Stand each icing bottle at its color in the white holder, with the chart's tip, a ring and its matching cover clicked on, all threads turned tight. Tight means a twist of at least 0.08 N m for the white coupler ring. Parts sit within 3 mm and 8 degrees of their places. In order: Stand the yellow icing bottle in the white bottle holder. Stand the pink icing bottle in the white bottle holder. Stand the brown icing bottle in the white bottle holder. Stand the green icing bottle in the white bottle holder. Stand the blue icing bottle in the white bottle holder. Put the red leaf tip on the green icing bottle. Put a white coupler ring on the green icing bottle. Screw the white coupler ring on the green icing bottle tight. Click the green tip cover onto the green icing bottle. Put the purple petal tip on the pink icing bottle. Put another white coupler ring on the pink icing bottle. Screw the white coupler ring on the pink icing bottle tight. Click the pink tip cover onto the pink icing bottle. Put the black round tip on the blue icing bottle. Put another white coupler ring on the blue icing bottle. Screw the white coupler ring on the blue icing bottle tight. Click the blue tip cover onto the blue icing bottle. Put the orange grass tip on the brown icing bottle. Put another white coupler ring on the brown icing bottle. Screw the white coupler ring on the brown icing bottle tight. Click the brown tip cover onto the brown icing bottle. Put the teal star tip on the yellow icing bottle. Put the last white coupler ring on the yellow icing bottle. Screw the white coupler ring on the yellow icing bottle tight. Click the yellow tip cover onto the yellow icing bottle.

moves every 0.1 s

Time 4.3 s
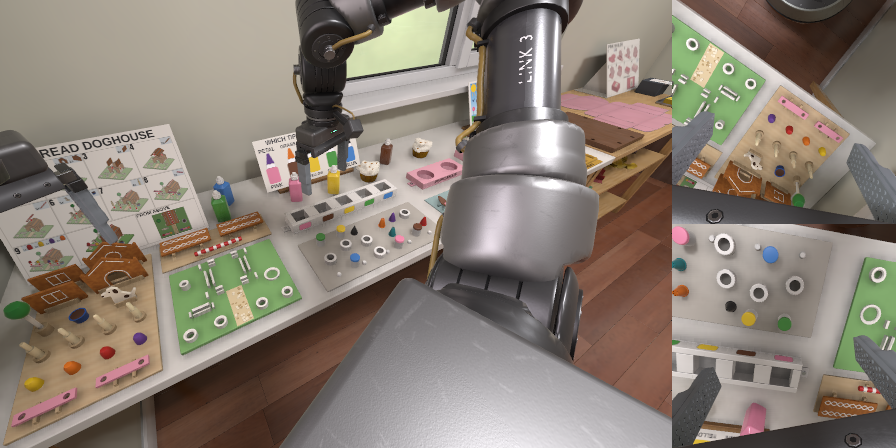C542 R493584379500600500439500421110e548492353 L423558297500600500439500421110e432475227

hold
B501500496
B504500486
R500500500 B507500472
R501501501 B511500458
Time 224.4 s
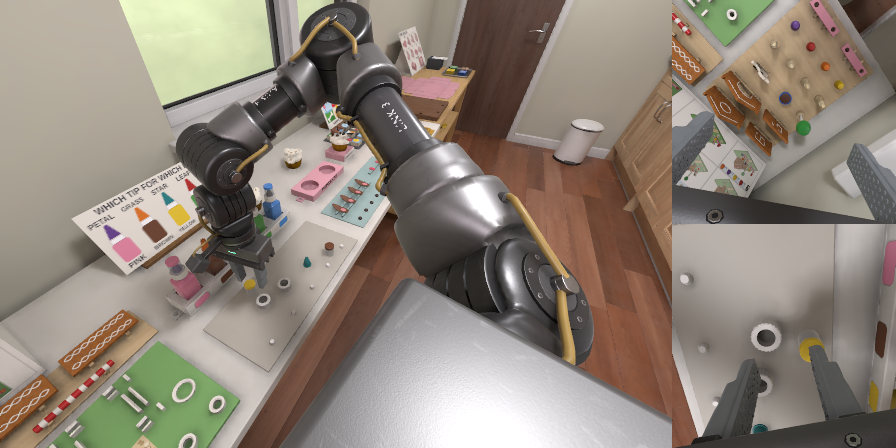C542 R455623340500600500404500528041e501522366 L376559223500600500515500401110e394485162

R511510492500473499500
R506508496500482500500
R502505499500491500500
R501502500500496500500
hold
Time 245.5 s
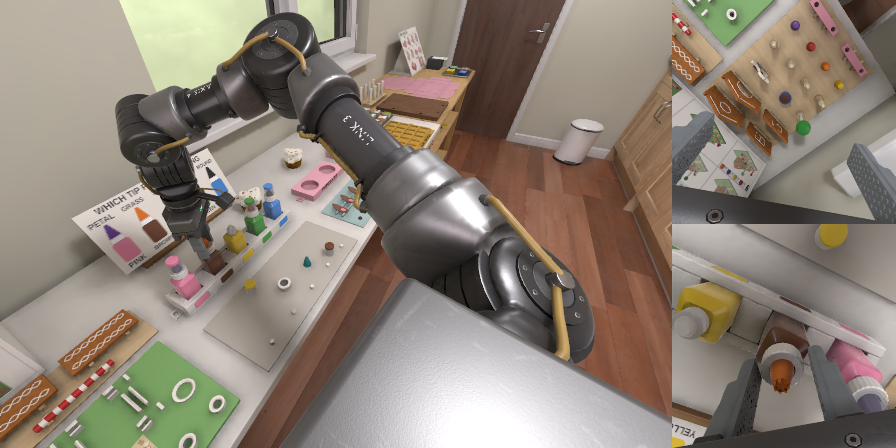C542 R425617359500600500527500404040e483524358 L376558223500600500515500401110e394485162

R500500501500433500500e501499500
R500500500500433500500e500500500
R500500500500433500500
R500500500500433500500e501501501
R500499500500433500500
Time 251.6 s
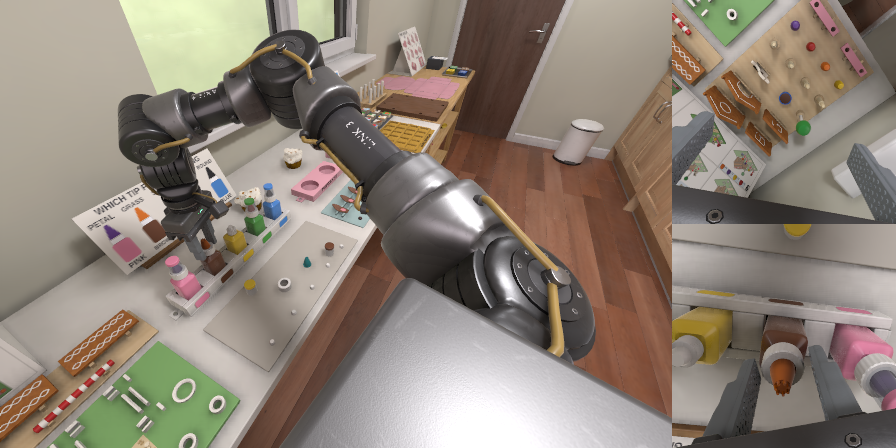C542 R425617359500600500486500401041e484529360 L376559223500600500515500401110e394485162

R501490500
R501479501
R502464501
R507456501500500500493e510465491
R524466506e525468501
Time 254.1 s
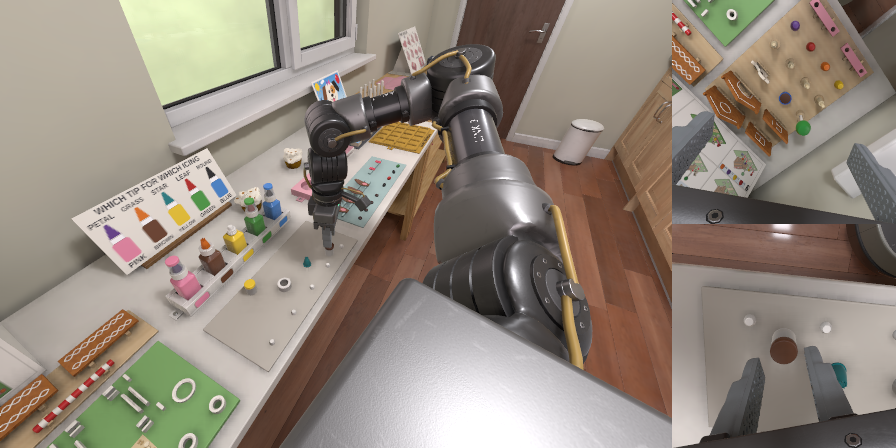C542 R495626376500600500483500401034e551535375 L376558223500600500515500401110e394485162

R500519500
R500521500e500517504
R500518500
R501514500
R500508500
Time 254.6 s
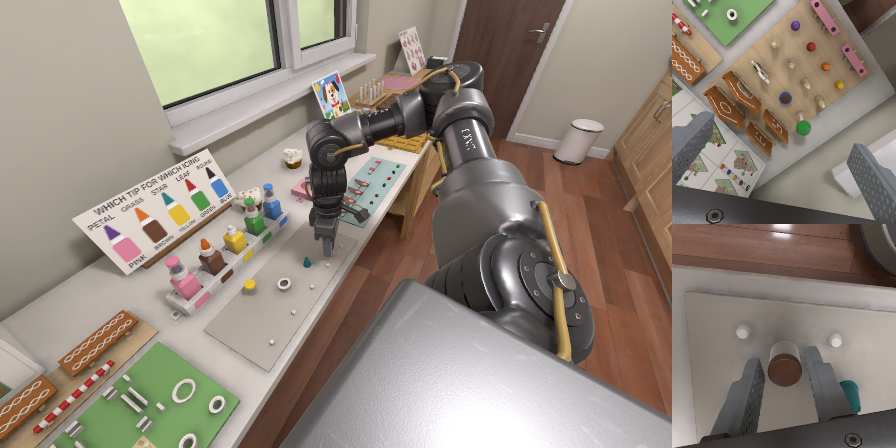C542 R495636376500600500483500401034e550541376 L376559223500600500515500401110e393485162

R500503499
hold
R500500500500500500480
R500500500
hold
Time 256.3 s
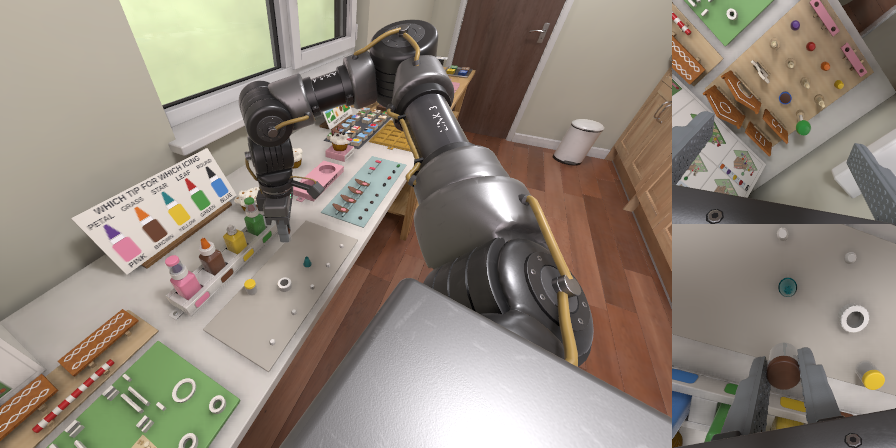C542 R466615369500600500505500400024e523526373 L376558223500600500515500401110e394485162

R436472484500488501500e442480480
R437473484500488501500
R437473484500488501500
R440475485500488500500
R446480486500489500500
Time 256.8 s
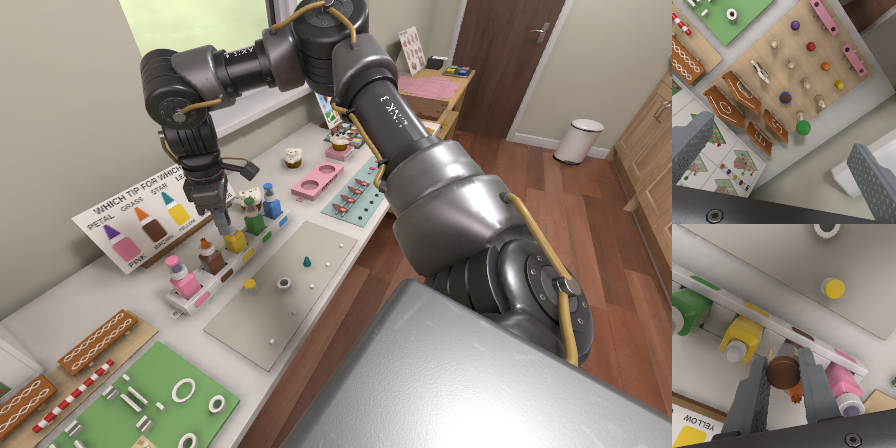C542 R436602361500600500525500403024e496518362 L376558223500600500515500401110e394485162

R462495490500491500500
R479508495500493501500
R493512499
hold
hold
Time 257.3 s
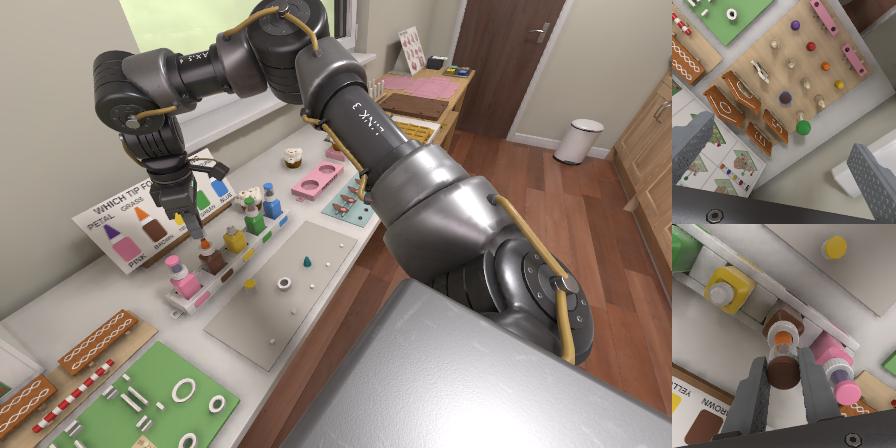C542 R425603358500600500534500406024e485519356 L376558223500600500515500401110e394485162

hold
hold
hold
R501506501
R501512501
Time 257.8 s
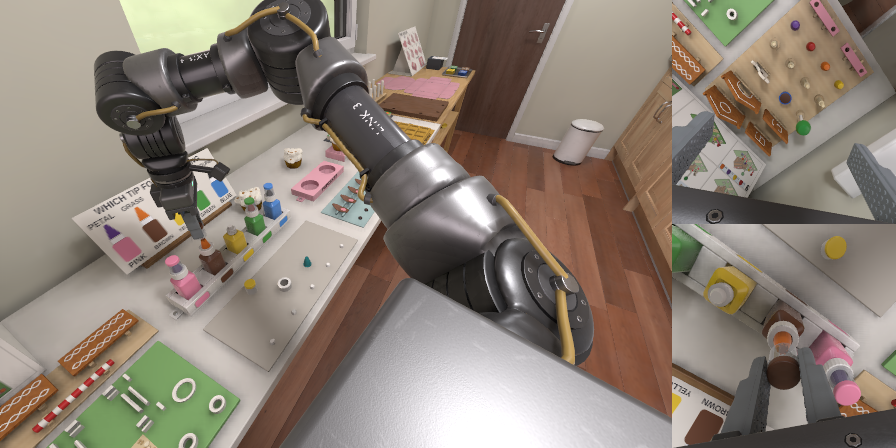C542 R425603359500600500534500406024e486519357 L376558223500600500515500401110e394485162

R501517501
R500517501
R500514500e498505501
R500511499
R500509499
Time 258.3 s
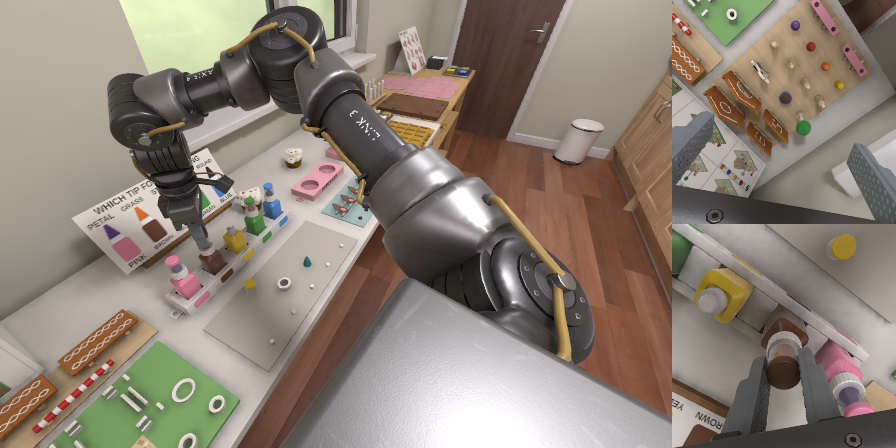C542 R425610359500600500534500406024e485523358 L376558223500600500515500401110e394485162

R500509500
R500511500
R501514500500500499500
hold
hold
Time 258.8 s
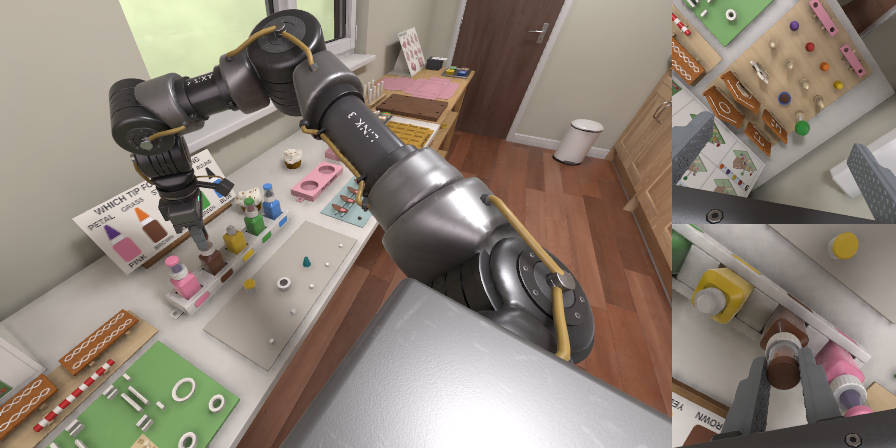C542 R425611359499600501534501406024e484523359 L376558223500600500515500401110e393485163

R500513500
hold
hold
R501509500
R501506500
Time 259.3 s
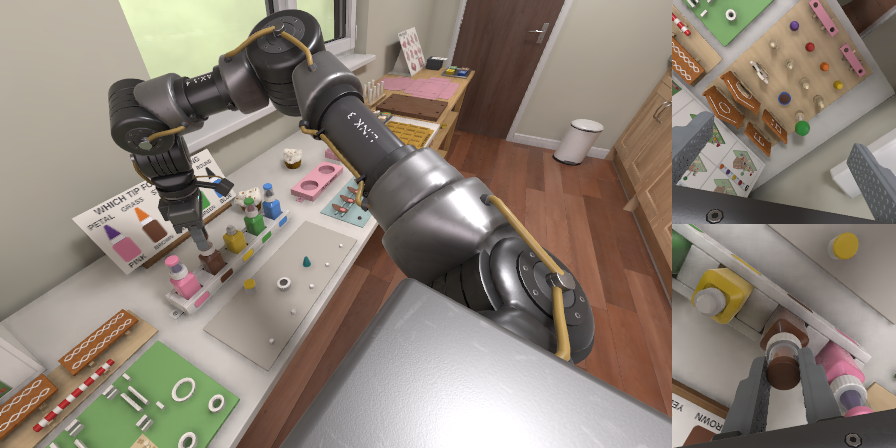C542 R425611359499600501534501406024e484523359 L376558223500600500515500401110e393485163

R501502500
R500500500499499499512
R500499500
R500499500500500500500
hold
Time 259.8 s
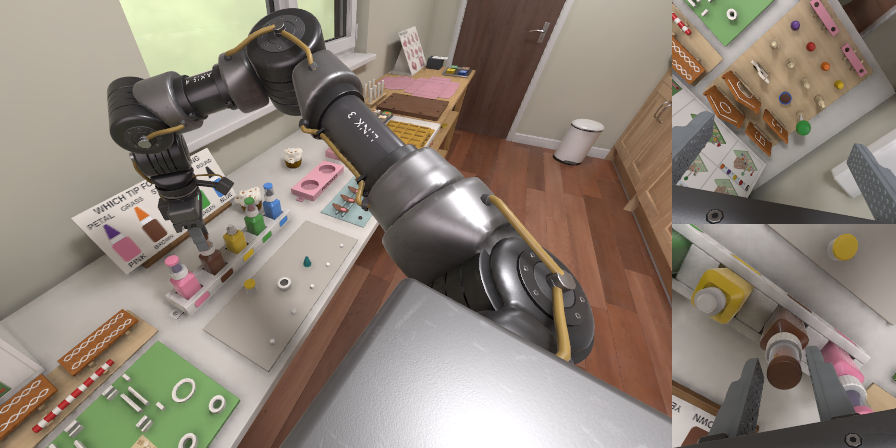C542 R425611359500600500534500406036e484523358 L376558223500600500515500401110e394485162

R501498500
R501490500
R501479500500498500500
R503469500500490500500
R510468501500480500491
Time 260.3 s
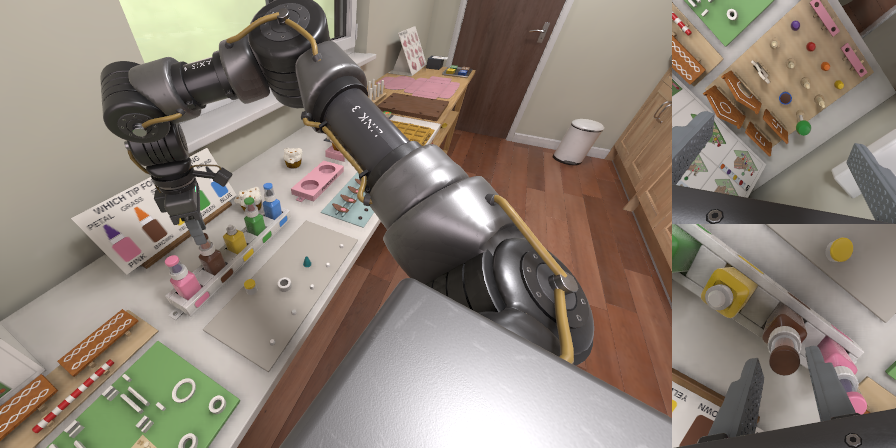C542 R426604359500600500538500408036e486519357 L376558223500600500515500401110e394485162

R526482503500471500500
R542501506500465499500e538488515
R555519508500462499500e546497522
R560528509500462500500e550504524
R562532508499463500500e552515527
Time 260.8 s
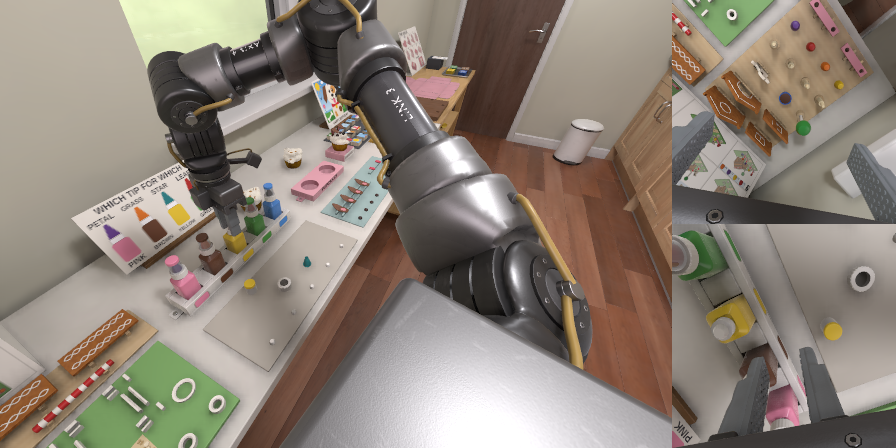C542 R445605361500600500581500441027e503515364 L376558223500600500515500401110e394485162

R561532508499463500500e553522526
R559532508500464500500e550525522
R557531507500465500500e548524517
R551527506500469499500e544525514
R543523505500474499500e541526512
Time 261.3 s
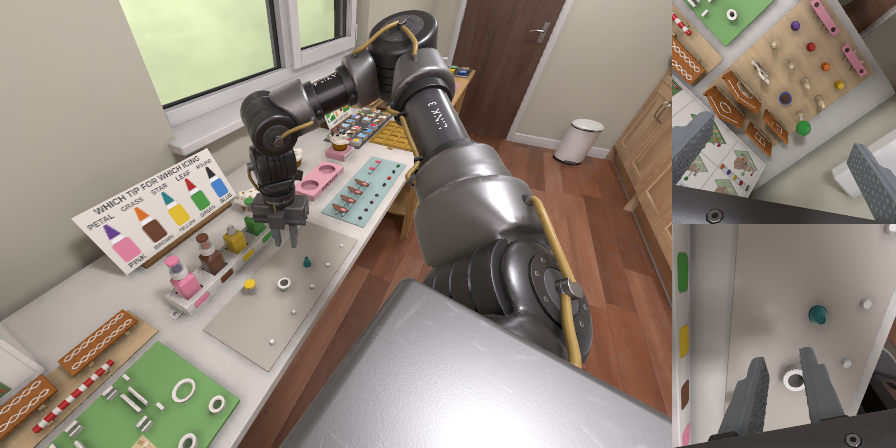C542 R472620365500600500600500495027e527526374 L376558223500600500515500401110e394485162

R529518504500481500500e527520507
R518515502500487500500
R507508501501493500500
hold
R500500500
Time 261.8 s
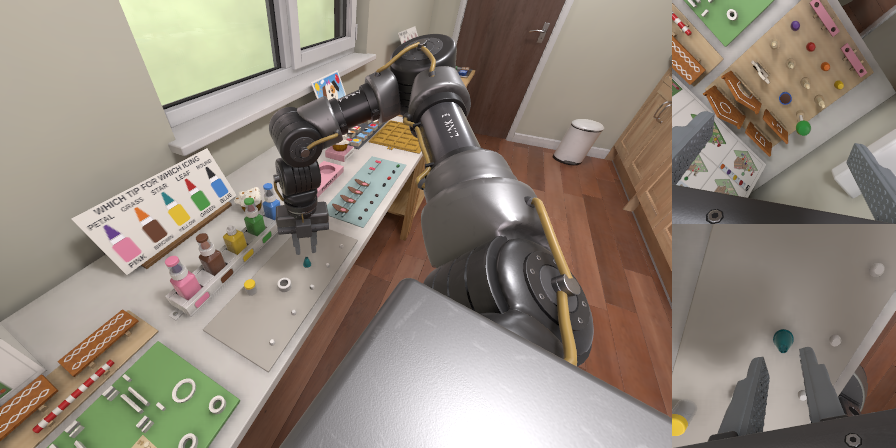C542 R481626366500600500599500515027e535531376 L376559223500600500515500401110e394485162

hold
hold
hold
R499507500
R499514500
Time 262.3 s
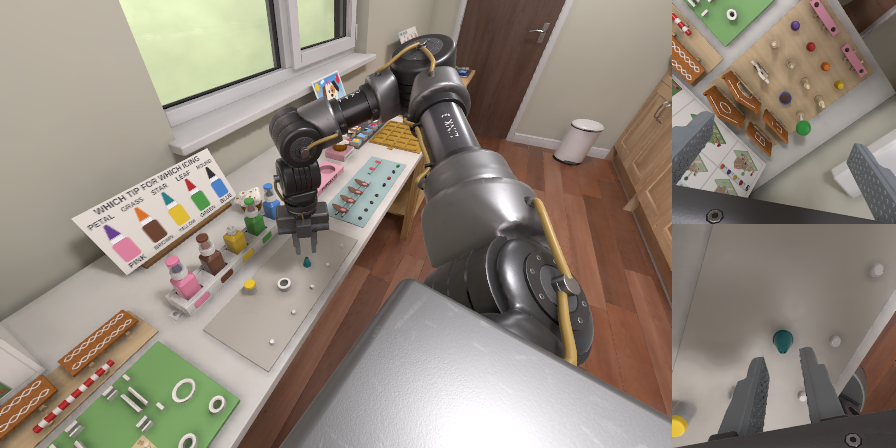C542 R481627366500600501599500515027e535532376 L376559223500600500515500401110e394485162

R499522500e496517504
R499524501499500500500e496522504
R500523501e499520504
R500517500
R501509500
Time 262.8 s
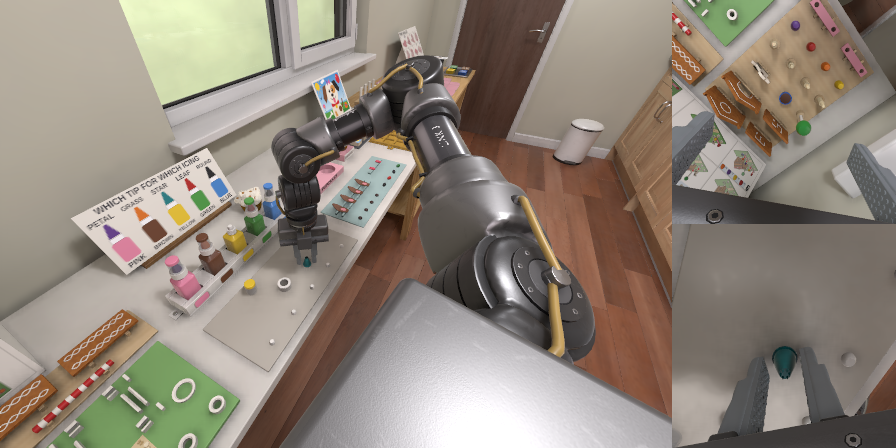C542 R481636366500600499599500515027e533540377 L376558223500600500515500401110e394485162

R500503499
hold
R500500500500500500486
hold
hold
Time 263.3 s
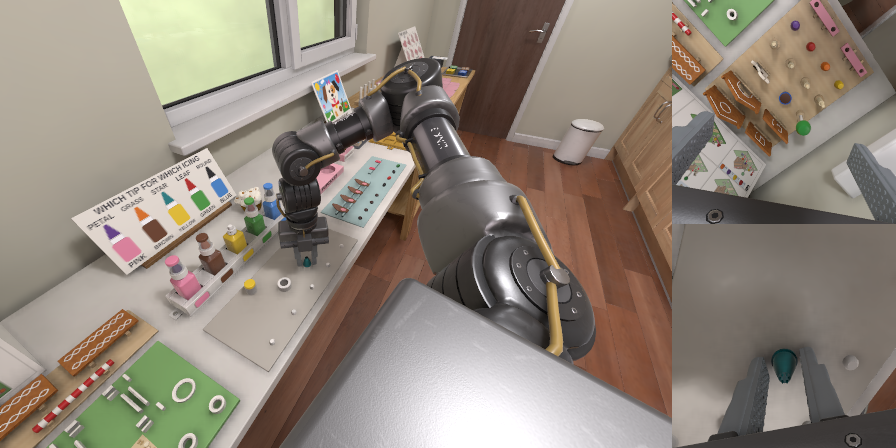C542 R481637366500600500599500515022e533540378 L376558223500600500515500401110e394485162

hold
hold
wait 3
R497492500
R493485501500499500500
R480477503500497500500
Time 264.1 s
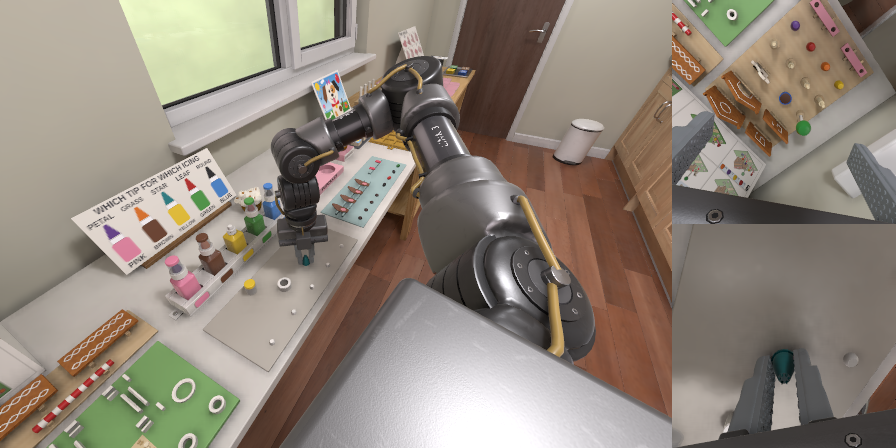C542 R479635366500600499599500515017e533539377 L376558223500600500515500401110e394485162

R468474506500495500500
R457471508500494500500
R452468510501494500500
R450467510501494500500
R449466510501494500500e456476484
